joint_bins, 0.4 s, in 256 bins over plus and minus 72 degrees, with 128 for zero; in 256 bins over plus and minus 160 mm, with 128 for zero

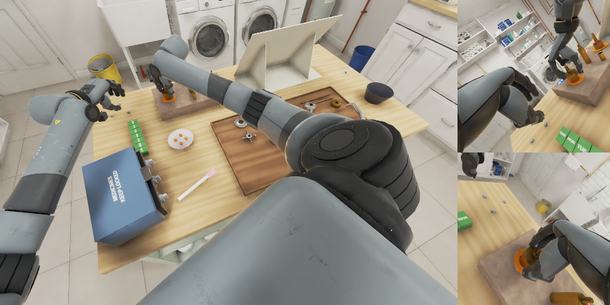R joints 48 34 -31 64 42 -61 18, 758 -260 87, -1 3 -100, 99 10 -1, 42, tips 16 16 124, 26 74 124, 6 75 124, -13 40 59. L joints 52 16 -41 70 46 -34 -1, 744 -80 148, 33 -33 -88, -62 63 -47, 32, tips 17 -23 124, 26 -71 125, 6 -71 124, -15 -71 121. Torso joints 726. Base. Head -40 57. Camera 104 -46 588, 42 -36 -83, -65 -76 0

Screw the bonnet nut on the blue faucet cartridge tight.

147 126 128 92 181 122 39 59 129 132 127 128 125 128 128 124 128 128 128 132 128 128 128 128 128 128 128 84 128 128 128 128 128 128 128 128 128 128 128 128 129 128 128 128 128 128
